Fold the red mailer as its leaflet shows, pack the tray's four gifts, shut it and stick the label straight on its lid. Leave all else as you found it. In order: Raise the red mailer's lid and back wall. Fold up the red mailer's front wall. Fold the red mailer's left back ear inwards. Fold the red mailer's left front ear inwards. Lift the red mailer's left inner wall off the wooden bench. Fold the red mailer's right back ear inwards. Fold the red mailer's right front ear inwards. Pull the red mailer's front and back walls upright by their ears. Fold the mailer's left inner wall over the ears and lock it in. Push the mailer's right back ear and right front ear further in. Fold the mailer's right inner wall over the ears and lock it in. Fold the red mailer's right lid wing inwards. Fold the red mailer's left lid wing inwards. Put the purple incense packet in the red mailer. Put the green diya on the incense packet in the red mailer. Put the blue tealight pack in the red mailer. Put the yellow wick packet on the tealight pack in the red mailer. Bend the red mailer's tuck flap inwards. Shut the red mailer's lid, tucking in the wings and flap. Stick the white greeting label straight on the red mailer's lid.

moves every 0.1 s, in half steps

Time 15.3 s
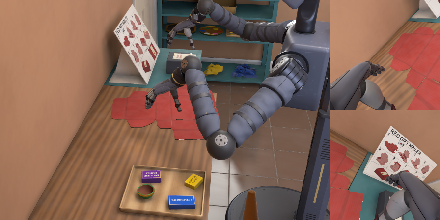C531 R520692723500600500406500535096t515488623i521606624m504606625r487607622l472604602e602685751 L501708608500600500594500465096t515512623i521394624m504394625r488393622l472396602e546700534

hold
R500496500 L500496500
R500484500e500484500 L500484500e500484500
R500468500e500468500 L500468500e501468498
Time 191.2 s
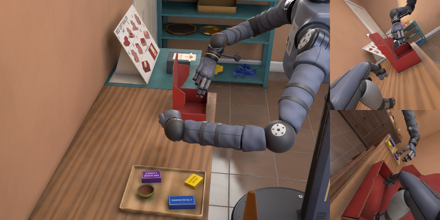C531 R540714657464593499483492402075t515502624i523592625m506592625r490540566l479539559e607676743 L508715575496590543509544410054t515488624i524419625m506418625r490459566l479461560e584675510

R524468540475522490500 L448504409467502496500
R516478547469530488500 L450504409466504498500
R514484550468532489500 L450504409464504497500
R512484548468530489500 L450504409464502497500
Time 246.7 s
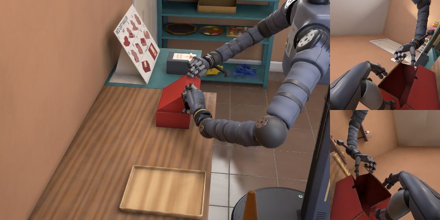C531 R529707671433544440502420440058t515511625i523585625m506584625r491541564l479539558e624678748 L522707620449543574485580443065t515494624i524414625m506414626r490459562l478461556e578671510

R502450535504510483500t500505500i500494500m500495500 L467460461483506483500t500502500i500496500r500501503l501501502
R502462514509516469500t500506500i500494500m500495500r499500499 L450482473468508466500r500500502l501500502
R502470504513520462500t500507499i500494500m500495499 L439492479460508460500r500500502e441406509
R502472504511520460500t500509499i500494500m500494499 L437494480460508460500l500500501e438408522
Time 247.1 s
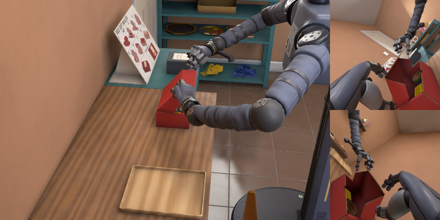C531 R529699676438560450479426436045t515517624i523577625m506578625r490541563l479540557e627665756 L513702613464567565496569428071t515496624i524409625m506411625r490460565l479461559e570653507

R502480504507514472500t500503500m500496501r500499503l500499503 L456494485471506472500r500500501e457436522
R500490503503506490500t500501500i500497500m500497501 L481498492487502487500e480470512
Rt500511498i500494499m500495499r500500501l500500501 Li499504501e495492503
R501500498500500500500t499500500i501499500m500498500r500500501l500500501
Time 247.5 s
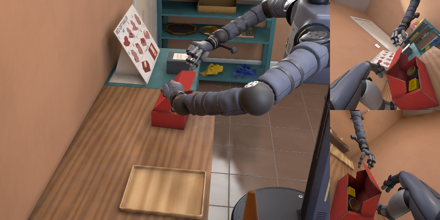C531 R530696677443569456466431436034t515523624i523572625m506572625r490540566l478539559e626658758 L508702610475578557502559419073t515496624i524407625m506411625r490460566l479461559e565644510

Li500506501
Rt500494501 L498500499
R499496502502504494500i500501500m500501500l501500500 L488500498492502494500i500506500
R499490502505508484500 L475500493484504485500i499506500e471464523
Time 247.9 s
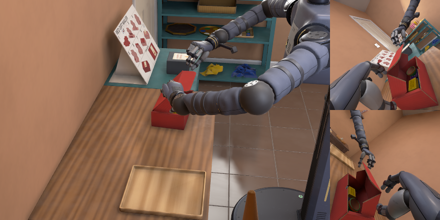C531 R530696677443571457464432436036t515521624i524572625m506572625r490540566l478539560e626657758 L507702610477580556503558418071t515496624i524409626m506411625r490460566l479461559e564643511

R497486503506510479500 L468500492479504481500i499505500e464458532
R496486505505510481500 L465502492478504480500e463454537
R499486502505510481500 L469500501477504484500
R499486502505510481500 L474502513479504488500
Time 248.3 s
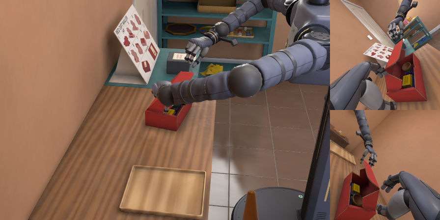C531 R530693677452580464450441437036t515521624i524572625m506573625r490540566l479539560e621645760 L500703608491590543507543410069t515496624i523414625m506410625r490460566l479461559e556633519

R500486503505508481500 L477502522481506492500i500498500
R502488501505508481500 L477504525479506494500i500496500
R500486503507510482500 L475504528479506494500i501495500
R497482497506516479500 L466506555471510495500i501496500e455478597
